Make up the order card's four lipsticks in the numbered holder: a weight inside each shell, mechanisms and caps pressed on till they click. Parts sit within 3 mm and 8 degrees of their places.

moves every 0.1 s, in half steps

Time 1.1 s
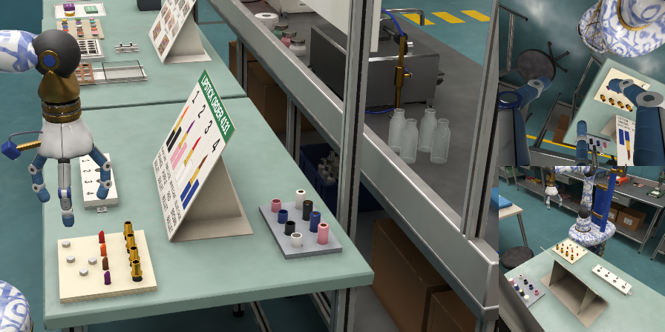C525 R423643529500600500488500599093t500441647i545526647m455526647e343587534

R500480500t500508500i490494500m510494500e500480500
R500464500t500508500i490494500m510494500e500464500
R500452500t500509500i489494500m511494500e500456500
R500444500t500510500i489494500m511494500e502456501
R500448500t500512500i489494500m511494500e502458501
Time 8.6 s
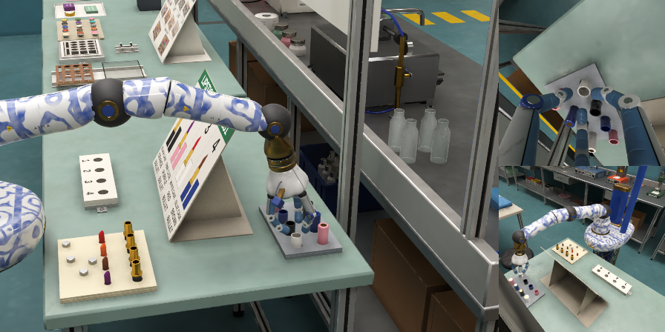C525 R523700610522597506429512570033t500476647i521512646m479512646e429627601

R502540497
R501536498
R498522499
hold
hold
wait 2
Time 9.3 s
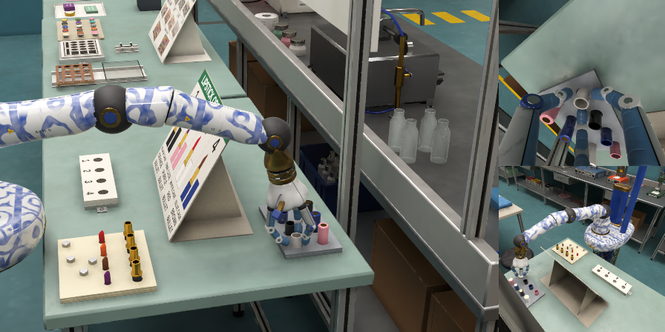C525 R523706609522597506429512570033t500476647i521512646m479512646e430630601

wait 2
Rt500506500i495497500m504497500
R500500500t500510500i491495500m509495500
Rt500503499i496498499m504498499
Rt500501500i499499500m501499500
Rt500503498i496498498m504498498
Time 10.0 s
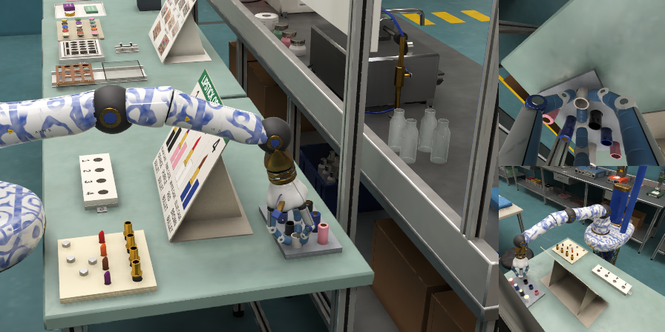C525 R523706609522597506429512570023t500481646i517510647m483510646e430630601

Rt500508497i491495496m509495496
Rt500511496i487492494m513493494
Rm512493494
R500488500i488493494
R500466500
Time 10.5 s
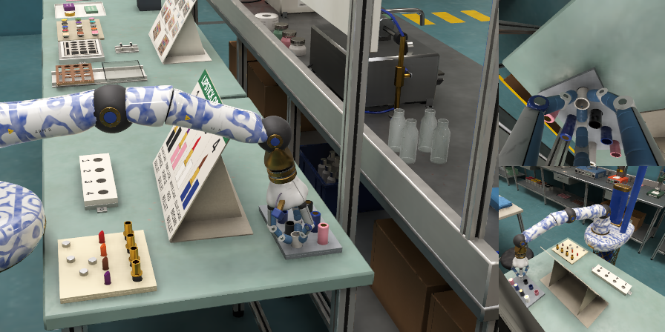C525 R523705609522597506429512570019t500483646i515509646m484509646e430630601

R487444495499500502500
R461432484
R432438473
R405460464
R393482461
